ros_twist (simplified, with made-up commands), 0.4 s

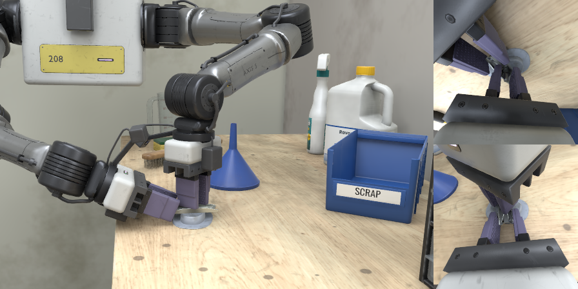R 564 219 26, -9 92 -39, 99 10 0, 26. L 560 261 37, 0 0 -100, -78 63 0, 19. Camera 1316 222 277, -98 10 -19, 10 99 2

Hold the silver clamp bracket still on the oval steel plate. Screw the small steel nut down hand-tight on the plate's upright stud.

right_twist: {linear: {x: 0.000, y: 0.000, z: 0.000}, angular: {x: 0.00, y: 0.00, z: 0.00}}
right_gripper: {position: 0.022}
left_twist: {linear: {x: -0.001, y: 0.000, z: 0.000}, angular: {x: 0.00, y: 0.00, z: 2.10}}
left_gripper: {position: 0.019}
